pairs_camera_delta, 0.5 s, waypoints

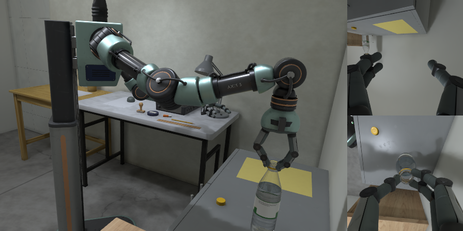R 260 123 692, -5 96 29, 96 13 -26, 15, tips 0 -15 145, 12 19 147, -12 14 146. L 250 -14 1392, 55 51 -66, 81 -13 57, 90, tips 0 54 146, 12 -53 146, -12 -53 146. Camera 1342, 5 -96 -29

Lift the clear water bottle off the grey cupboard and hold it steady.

R: position x=+89 y=-58 z=+177 rotation rx=+0.8 ry=-17.7 rz=-5.5 grip=-14 thumb thumb_x=+0 thumb_y=+18 thumb_z=-8 index index_x=+0 index_y=-17 index_z=-7 middle middle_x=+0 middle_y=-13 middle_z=-5 | L: position x=+0 y=+0 z=+0 grip=-1 thumb thumb_x=+0 thumb_y=+0 thumb_z=+0 index index_x=+0 index_y=+0 index_z=+0 middle middle_x=+0 middle_y=+0 middle_z=+0
